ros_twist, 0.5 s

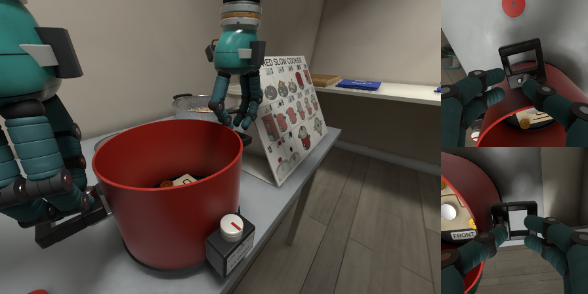R 483 -143 156, 0 2 -100, 43 -90 -2, 17, tips 0 -16 144, 12 18 147, -12 18 147. L 357 77 156, 2 0 -100, 99 15 2, 18, tips 0 17 144, 12 -18 147, -12 -18 147. Base. Head -17 29. Camera 193 -26 273, 84 -25 -48, -29 -96 0

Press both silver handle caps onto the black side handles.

right_twist: {linear: {x: -0.007, y: -0.040, z: 0.137}, angular: {x: 0.00, y: 0.00, z: 0.00}}
right_gripper: {position: 0.036}
right_thumb: {thumb_x: 0.000, thumb_y: -0.018, thumb_z: -0.004}
right_index: {index_x: 0.000, index_y: 0.020, index_z: 0.000}
right_middle: {middle_x: 0.000, middle_y: 0.022, middle_z: 0.001}
left_twist: {linear: {x: 0.004, y: 0.046, z: 0.114}, angular: {x: 0.00, y: -0.01, z: 0.12}}
left_gripper: {position: 0.037}
left_thumb: {thumb_x: 0.000, thumb_y: 0.019, thumb_z: -0.002}
left_index: {index_x: 0.000, index_y: -0.025, index_z: 0.000}
left_middle: {middle_x: 0.000, middle_y: -0.022, middle_z: 0.000}
cmd_vel: {linear: {x: 0.000, y: 0.000}, angular: {z: 0.001}}
head: {pan: 0.00, tilt: 0.00}
